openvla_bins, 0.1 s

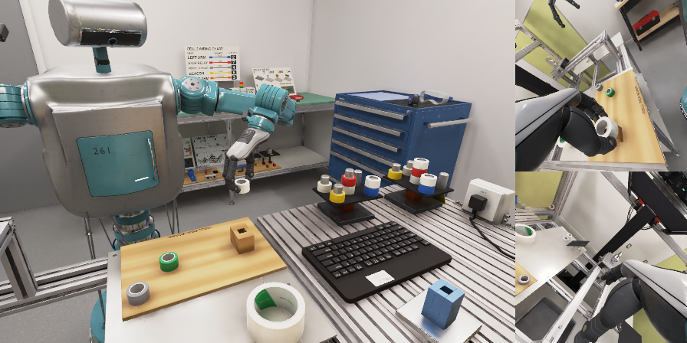R -435 -46 412, 0 92 38, 43 34 -84, 96, tips 15 -12 123, 21 106 124, 4 106 125. L -41 30 730, 0 93 38, 62 -30 73, 33, tips 16 -22 124, 24 -70 125, 6 -70 125. Camera 453, 0 -92 -38

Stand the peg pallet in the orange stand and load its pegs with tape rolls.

128 128 128 128 128 128 255 128 128 128 128 128 128 128 128 128 146 121 132 128 121 125 49 128 128 128 128 128 128 128 128 128
